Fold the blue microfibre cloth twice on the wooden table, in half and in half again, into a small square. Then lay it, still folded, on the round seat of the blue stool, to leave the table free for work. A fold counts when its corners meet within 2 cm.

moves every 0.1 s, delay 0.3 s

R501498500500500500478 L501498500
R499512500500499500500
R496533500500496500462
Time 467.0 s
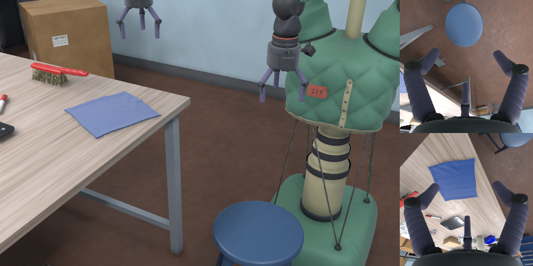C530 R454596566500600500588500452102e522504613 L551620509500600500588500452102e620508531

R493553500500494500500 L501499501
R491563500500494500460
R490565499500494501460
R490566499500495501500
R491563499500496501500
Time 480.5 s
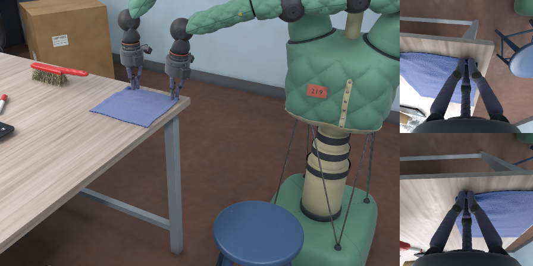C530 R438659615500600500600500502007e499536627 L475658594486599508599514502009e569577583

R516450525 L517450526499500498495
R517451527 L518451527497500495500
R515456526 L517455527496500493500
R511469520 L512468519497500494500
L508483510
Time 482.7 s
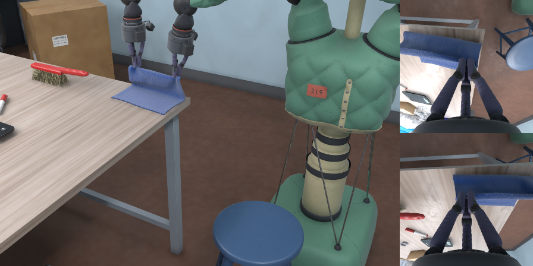C530 R438640609500600500600500501007e505524626 L475639585480597512598520502005e571555575

R490527481499500501524 L491528480502500505525
R494519487 L495519488501500504500
L498510494
hold
hold
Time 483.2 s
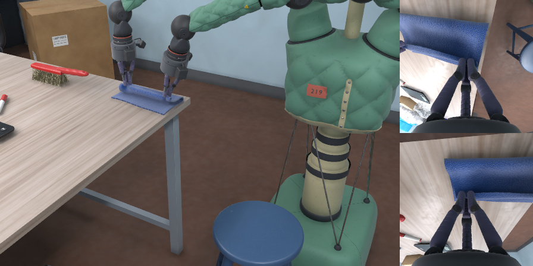C530 R433651600500600500600500500007e499536619 L469651576473595516596527502005e570568568

hold
hold
hold
hold
hold
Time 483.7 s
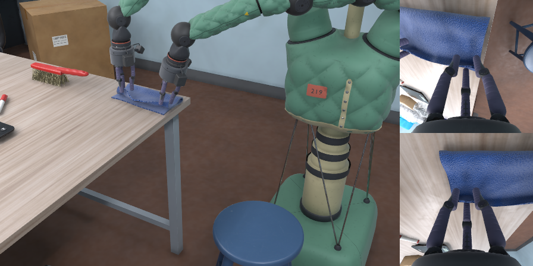C530 R432652599499600500600501500031e499536619 L469653574472595516596528502030e570568568

hold
hold
L503498501
hold
hold
L503497501
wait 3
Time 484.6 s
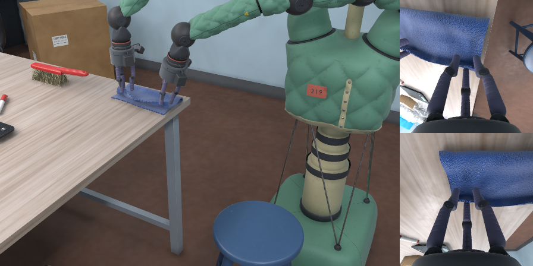C530 R432653599499600500600501500031e499536619 L469653575472595516596528502030e570568568

R498481496501501499506 L500482496500501500506
R496466493501503499508 L500468491500502500511
R493463495500506498500 L508463487499505501500
R495475500499509496500 L521473486498508502500e510452484
R494486505498512495510 L531482487497511503514e515447482
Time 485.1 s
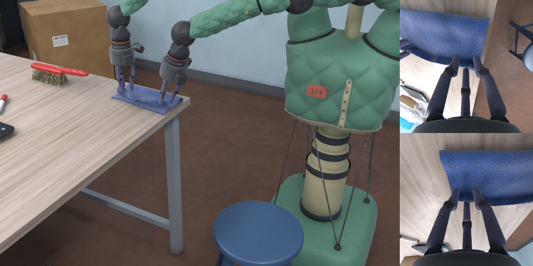C530 R431648598500600500600500499031e499535618 L468648574472595516596528501030e570566567

R493492507498515494500 L539486485496514505500
R492494509498519493503 L546488482495516506504
R491498510498521492500 L552492480494519506500
R491503510498521491500 L554495480494520506505
R490510511497521492500 L555498479493520506500
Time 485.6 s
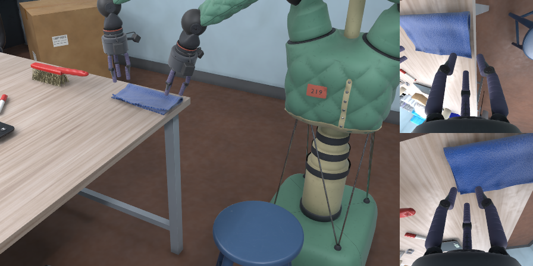C530 R427642599509600497597491477044e498536619 L482640566468593517592534482048e577543560

R490516511497521492500 L554499479493520506505
R494514508498516494500 L555500479494520506500
R497508505499509497503 L554502479494520506505
L554504479494520506500
L554506479493520506505
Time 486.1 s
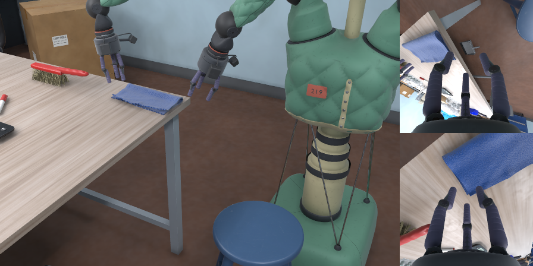C530 R423646603518598491586480453044e492550621 L502640558465592517581539456057e591527550

L554508479493520506500
L554511479493520506505
L554514479494520506500
L553516480494520506500
L541513485495516505500
